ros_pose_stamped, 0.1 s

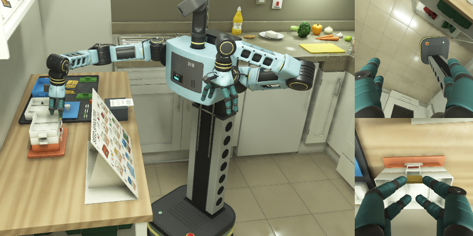R 607 -281 164, 10 -9 -99, 58 81 -2, 25, tips 19 -19 131, 19 22 131, -19 11 128, -19 -12 129. L 261 311 325, 0 0 -100, -8 -100 0, 112, tips 19 66 131, 19 -66 131, -19 -66 131, -19 66 131. Base. Camera 1227 1042 927, -62 -61 -49, -71 70 4
right_pose: {position: {x: 0.6074, y: -0.2810, z: 0.1644}, orientation: {x: 0.304, y: 0.950, z: -0.028, w: 0.062}}
right_gripper: {position: 0.0252}
right_thumb: {thumb_x: 0.0186, thumb_y: -0.0192, thumb_z: 0.1311}
right_index: {index_x: 0.0186, index_y: 0.0222, index_z: 0.1311}
right_middle: {middle_x: -0.0186, middle_y: 0.0107, middle_z: 0.1283}
right_ring: {ring_x: -0.0186, ring_y: -0.0122, ring_z: 0.1286}
left_pose: {position: {x: 0.2608, y: 0.3106, z: 0.3245}, orientation: {x: -0.999, y: 0.040, z: 0.002, w: 0.000}}
left_gripper: {position: 0.1117}
left_thumb: {thumb_x: 0.0186, thumb_y: 0.0661, thumb_z: 0.1310}
left_index: {index_x: 0.0186, index_y: -0.0661, index_z: 0.1310}
left_middle: {middle_x: -0.0186, middle_y: -0.0661, middle_z: 0.1310}
left_ring: {ring_x: -0.0186, ring_y: 0.0661, ring_z: 0.1310}
base: {forward: 0.0000, left: 0.0000, turn_left: 0.000}

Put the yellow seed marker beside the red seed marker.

right_pose: {position: {x: 0.6085, y: -0.2812, z: 0.1560}, orientation: {x: 0.303, y: 0.950, z: -0.027, w: 0.067}}
right_gripper: {position: 0.0107}
right_thumb: {thumb_x: 0.0186, thumb_y: -0.0122, thumb_z: 0.1292}
right_index: {index_x: 0.0186, index_y: 0.0109, index_z: 0.1282}
right_middle: {middle_x: -0.0186, middle_y: 0.0106, middle_z: 0.1281}
right_ring: {ring_x: -0.0186, ring_y: -0.0120, ring_z: 0.1284}
left_pose: {position: {x: 0.2605, y: 0.3100, z: 0.3247}, orientation: {x: -0.999, y: 0.040, z: 0.002, w: 0.000}}
